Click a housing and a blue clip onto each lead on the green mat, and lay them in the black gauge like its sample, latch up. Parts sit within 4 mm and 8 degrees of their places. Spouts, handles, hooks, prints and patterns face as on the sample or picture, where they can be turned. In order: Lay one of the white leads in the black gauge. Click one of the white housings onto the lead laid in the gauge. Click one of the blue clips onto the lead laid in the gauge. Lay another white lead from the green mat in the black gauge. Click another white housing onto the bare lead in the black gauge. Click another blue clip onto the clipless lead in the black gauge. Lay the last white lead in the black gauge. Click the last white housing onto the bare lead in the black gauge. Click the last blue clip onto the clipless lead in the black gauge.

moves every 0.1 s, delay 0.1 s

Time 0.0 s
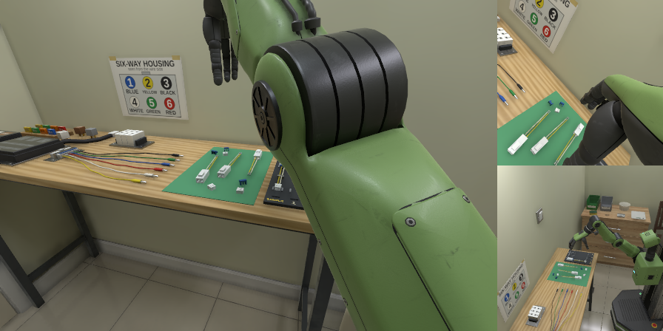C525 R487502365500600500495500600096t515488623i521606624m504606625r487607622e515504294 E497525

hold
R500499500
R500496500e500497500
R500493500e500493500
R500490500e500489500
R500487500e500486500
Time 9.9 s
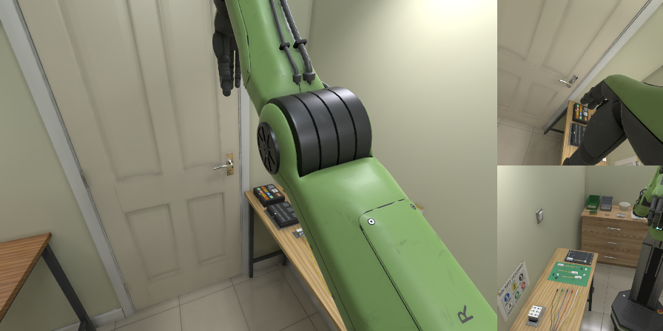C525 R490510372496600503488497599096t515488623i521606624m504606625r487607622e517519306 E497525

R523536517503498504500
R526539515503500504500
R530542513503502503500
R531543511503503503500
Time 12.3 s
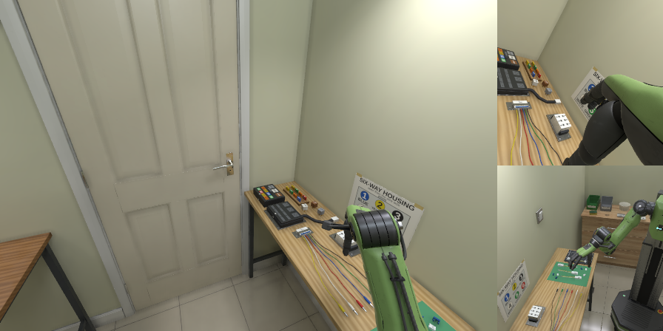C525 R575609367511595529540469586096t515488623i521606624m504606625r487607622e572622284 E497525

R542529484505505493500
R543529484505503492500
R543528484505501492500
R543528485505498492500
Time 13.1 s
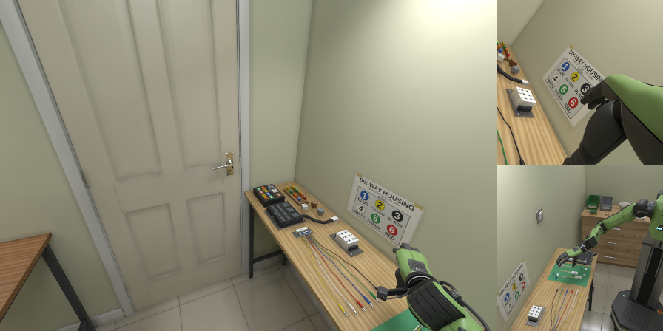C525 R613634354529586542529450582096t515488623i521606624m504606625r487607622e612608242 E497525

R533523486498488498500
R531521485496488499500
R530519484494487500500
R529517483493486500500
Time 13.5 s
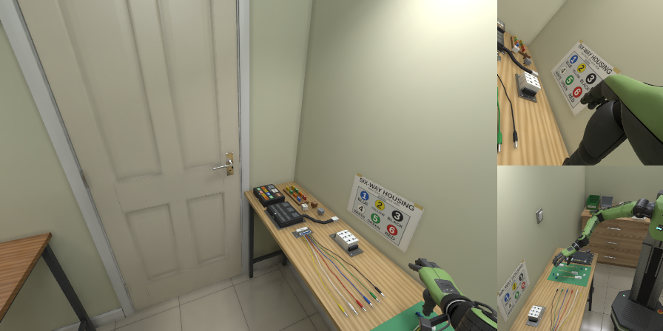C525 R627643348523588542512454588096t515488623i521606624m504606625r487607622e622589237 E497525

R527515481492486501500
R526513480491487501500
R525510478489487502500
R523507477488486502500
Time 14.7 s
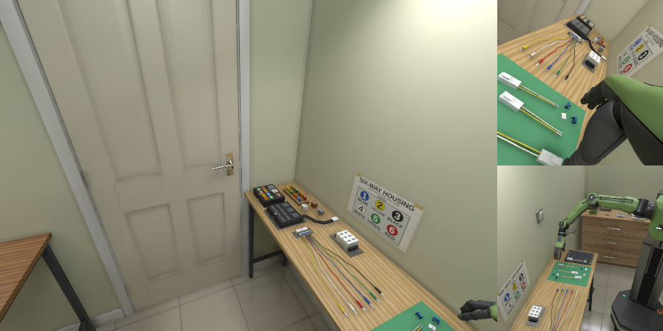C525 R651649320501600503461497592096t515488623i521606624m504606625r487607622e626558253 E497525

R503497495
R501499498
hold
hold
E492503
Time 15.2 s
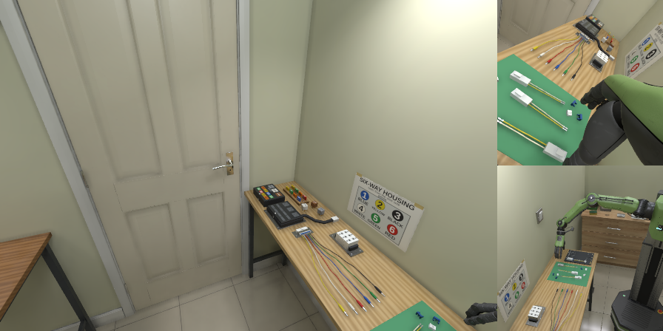C525 R651647318499600500459500591096t515488623i521606624m504606625r487607622e626557254 E497525

E470513
E438527
E404542
E379553
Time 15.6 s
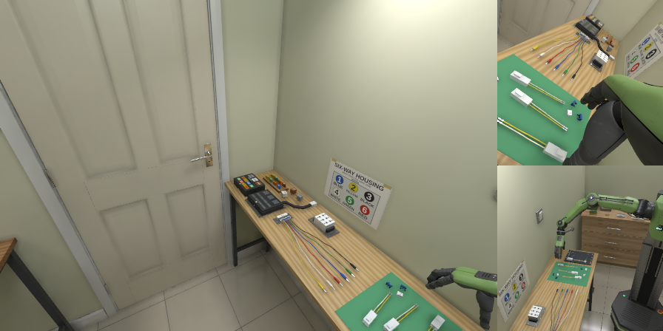C530 R629646348499600500441500581096t515488623i521606624m504606625r487607622e618555280 E485530

E367558
E370557
E389548
E420535
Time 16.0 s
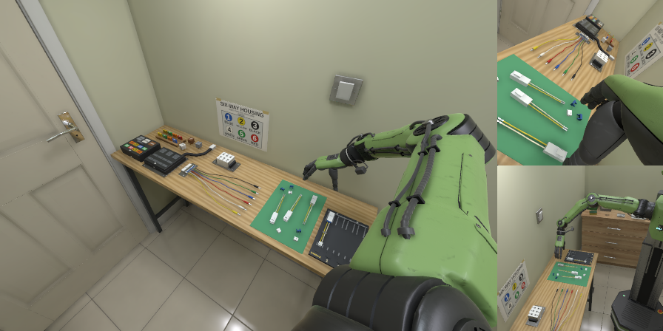C544 R549641400500600499408500539096t515488623i521606624m504606625r487607622e574550336 E454544

hold
hold
hold
hold
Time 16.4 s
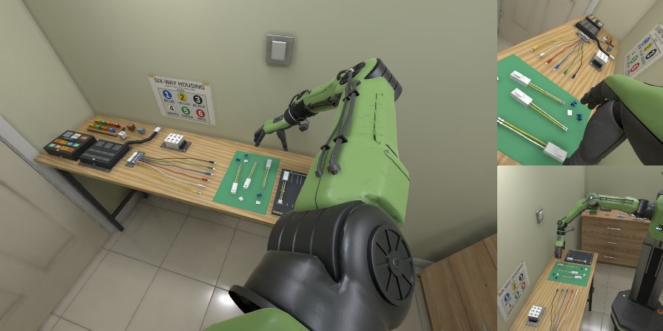C548 R522640406500600499403500524096t515488623i521606624m504606625r487607622e557549347 E445548

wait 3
Rm500499500
Ri498500500m500488501r500494501
Ri496500500m500457488r500467498
Ri495500500m501443464r502439474
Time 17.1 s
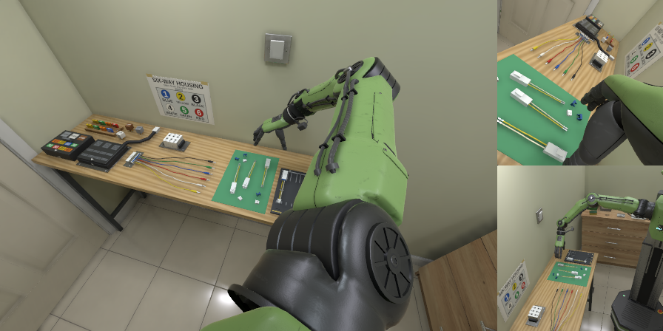C548 R522639406500600499403500524093t515488623i519606624m504587624r487594623e557549347 E445548

Rm502458455r502446453
Ri498500500m502482467r505473451
Rm501496486r501493474
Rm500498493
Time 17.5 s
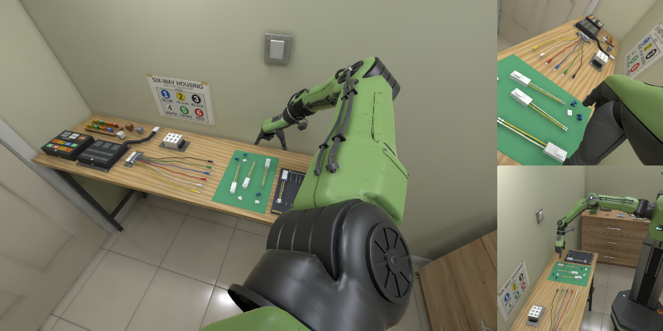C548 R522639406500600499403500524072t515488623i516605624m506545580r490541573e557549347 E445548

Rr500500495
R499499500t500507501i500493501r500501496
R497497502501499499500t500512501i500489501
R497496502t500513501i500487501
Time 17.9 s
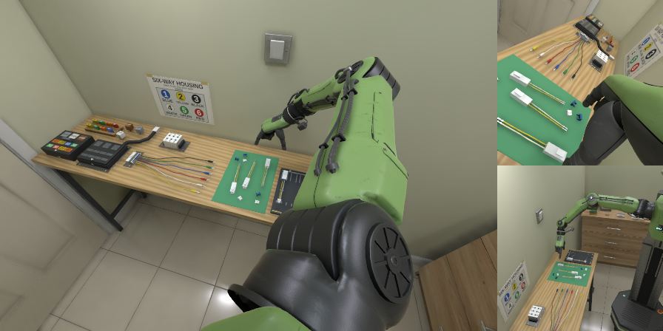C548 R521639407500600500403500523061t515495624i515598625m506543575r490540566e556549347 E445548

R498497501t500512500i500486500
Rt500513500i500486500
Rt500513500i500487500
Rt500512500i500488500
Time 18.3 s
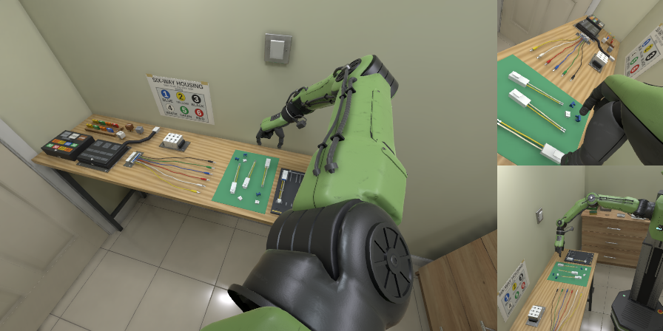C548 R521638407500600500403500523036t515511624i515580625m506543575r490540566e556548348 E445548

Rt500510500i500489500
Rt500509500i500495500
Rt500503500
Rt501508498i501489498m500500498r500500499
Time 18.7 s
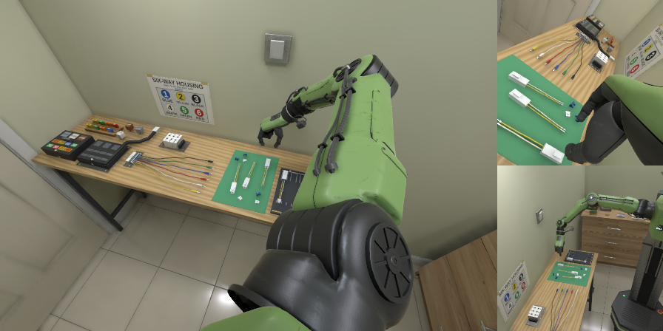C548 R521638407500600500403500523021t515522624i516572625m506543575r490540566e556548347 E445548

Rt500499500i499500500m500500499r500500499
Rt500507499i500494499
R500502500t501521494i502482494m500501498r500500498
R500509500t500506499i500494499m500501500r500500501e501508500
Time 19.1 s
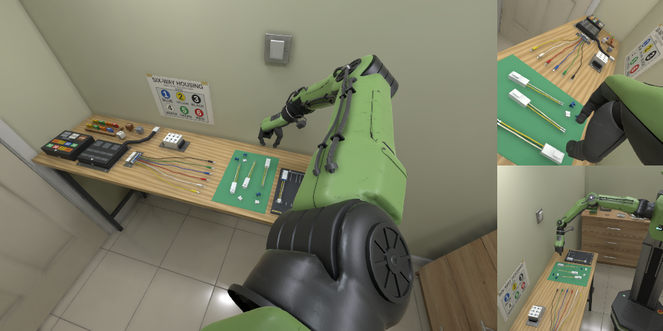C548 R521639407501600500403500523006t516531623i516561623m506543573r490540565e556548347 E445548

R500518499t500493502i499508502m500500501e501518500
R500524500t499487504e501523500
R500527501e501524500
R500528501e501524499
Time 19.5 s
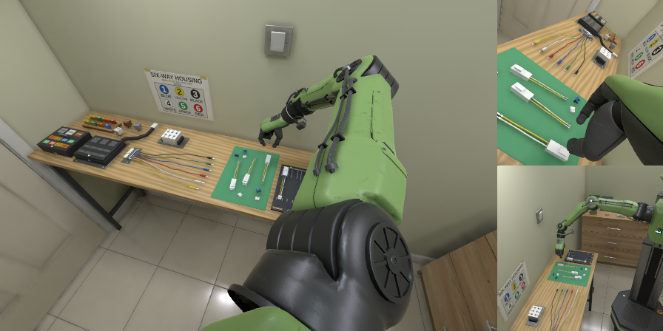C548 R521640407501600501403501523015t515525625i516568625m506543574r490540566e556549347 E445548

R500524500t500499500e501523500
R500518501e499522500
R499510502e499514500
hold
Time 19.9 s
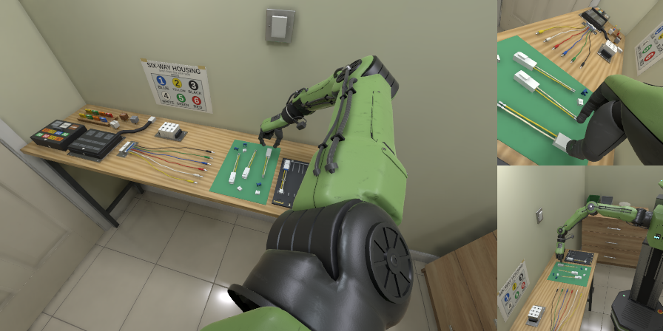C548 R521639407500600500403500523016t515524625i515569625m506543574r490540566e556548347 E445548

hold
hold
hold
hold
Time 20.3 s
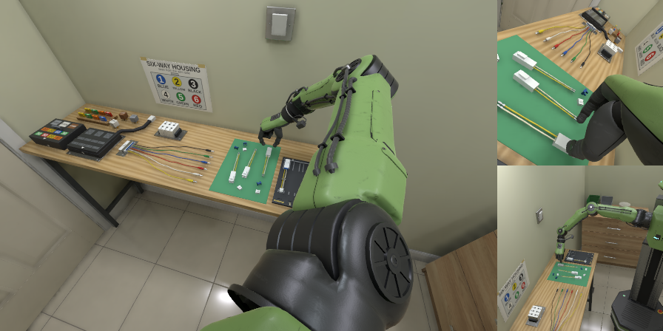C548 R521638407500600500403500523016t515524625i515569625m506543574r490540566e556548348 E445548

R500503499
R500510499e501510500
R500519500e501519500
R500525501e500524500
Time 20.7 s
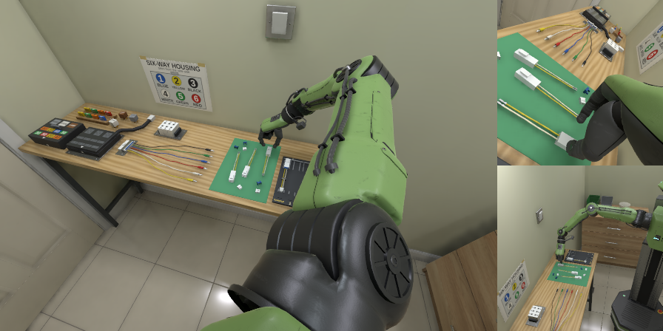C548 R521639407501600500403500523016t515524625i515569625m506543574r490540566e556549348 E445548

R500523501e500523500
R500518500e500520500
R499509500e500511500
R499502500
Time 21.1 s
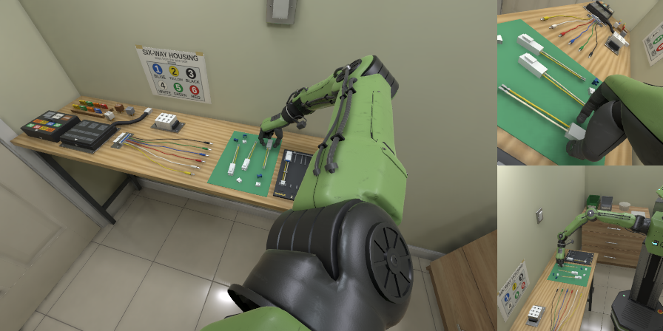C548 R521639407500600500403500523016t515524625i515569625m506543574r490540566e556548347 E445548

hold
hold
hold
Rt500507500i500495500
Rt500512500i500489500
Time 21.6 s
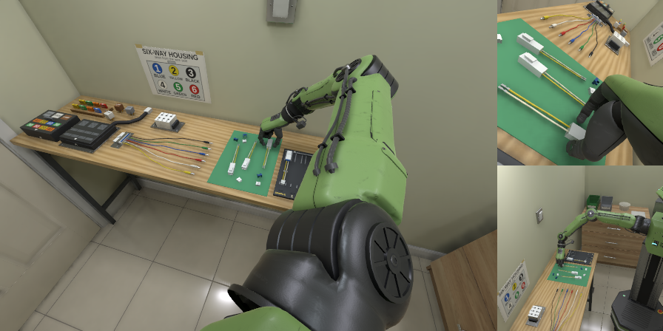C548 R521639407501600500403500523015t515526625i515568625m506543574r490540566e556548347 E445548

Rt500503500i500498500
Rt500507498i500494498m500500499r500500498
Rt501511497i501490497m500500497r500500497
Rt501512497i501489497r500500497
